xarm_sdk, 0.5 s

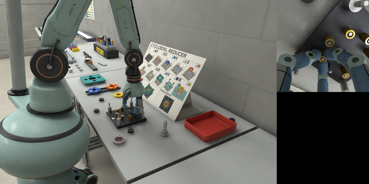R 245 -126 838, 0 0 -100, 8 100 0, 8, tips 0 -12 146, 10 5 146, -11 6 146. Base. Camera -288 -724 1305, 62 66 -42, 73 -68 0
arm.set_servo_cartesian([245.4, -125.9, 837.5, -179.7, 0.0, 175.5])
arm.set_gripper_position(50)
arm.move_thumb(0.0, -12.2, 146.0)
arm.move_index(10.4, 5.4, 146.2)
arm.move_middle(-11.0, 6.3, 145.9)
base.move(0.0, 0.0, 0.0)

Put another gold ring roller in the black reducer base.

arm.set_servo_cartesian([245.5, -125.8, 854.3, -179.7, 0.0, 175.5])
arm.set_gripper_position(115)
arm.move_thumb(0.0, -18.0, 146.4)
arm.move_index(14.4, 7.8, 146.5)
arm.move_middle(-15.2, 8.6, 146.2)
base.move(0.1, 0.0, 0.0)
